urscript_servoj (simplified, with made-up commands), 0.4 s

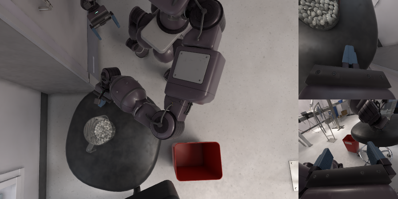R joints 2 39 -9 143 -81 42 -66, 397 -120 828, 25 97 -7, 96 -26 -6, 94. L joints 102 47 -97 114 22 -86 -64, 670 70 735, 70 12 -70, 16 -99 -1, 0. Torso joints 101. Camera 612 331 1695, -11 -10 -99, -66 75 0
right: servoj([0.0315, 0.6838, -0.1492, 2.4892, -1.4057, 0.7309, -1.1499])
right: rq_move(0)
left: servoj([1.7716, 0.8117, -1.6891, 1.9929, 0.3917, -1.4927, -1.1104])
left: rq_move(255)
set_torso([0.101])

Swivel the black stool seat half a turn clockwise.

right: servoj([0.0367, 0.6864, -0.1470, 2.4963, -1.4118, 0.7281, -1.1405])
left: servoj([1.7278, 1.0407, -1.7924, 2.2414, 0.2522, -1.4057, -1.1095])
set_torso([0.099])
